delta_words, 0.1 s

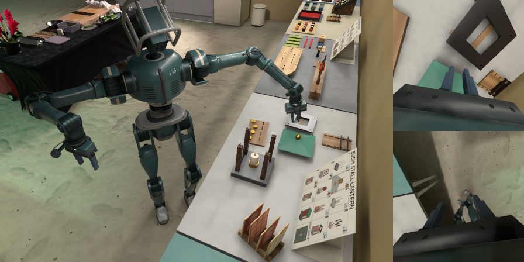R -455 762 685, 0 100 1, -92 0 40, 66. L 545 987 1192, 20 98 -1, 98 -20 -1, 21. Base. Camera 1086, -2 66 75, 100 4 0

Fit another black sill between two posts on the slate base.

R right 0 L right 18 down 25 away 22 ccw 2 tipright 1
